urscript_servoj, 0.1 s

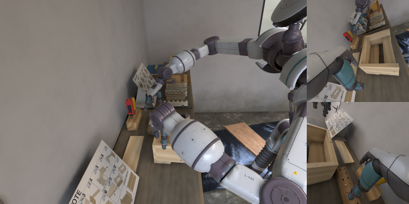R joints 90 59 -93 98 87 -32 -7, 739 -229 993, 10 12 -99, 71 68 15, 77, tips 21 -8 153, 22 124 154, 9 54 93. L joints 58 51 -41 108 79 -73 -18, 648 197 1056, 0 1 -100, -49 87 1, 41, tips 21 -16 153, 22 -101 155, 8 -54 93. Torso joints 544. Base. Camera 536 945 1704, 14 -86 -49, -99 -11 -9
servoj([1.5763, 1.0214, -1.6285, 1.7080, 1.5253, -0.5544, -0.1158]) # right
rq_move(90) # right
set_thumb([0.021, -0.008, 0.153]) # right
set_index([0.022, 0.124, 0.154]) # right
set_middle([0.009, 0.054, 0.093]) # right
servoj([1.0162, 0.8834, -0.7163, 1.8892, 1.3759, -1.2827, -0.3196]) # left
rq_move(166) # left
set_thumb([0.021, -0.016, 0.153]) # left
set_index([0.022, -0.101, 0.155]) # left
set_middle([0.008, -0.054, 0.093]) # left
set_torso([0.544])
set_base([0.000, 0.000, 0.0000])

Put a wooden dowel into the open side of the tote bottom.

rq_move(74) # right
set_thumb([0.022, -0.013, 0.152]) # right
set_index([0.022, 0.129, 0.153]) # right
set_middle([0.008, 0.054, 0.093]) # right
set_thumb([0.022, -0.016, 0.153]) # left
set_middle([0.009, -0.054, 0.093]) # left
set_base([0.000, 0.000, -0.0002])
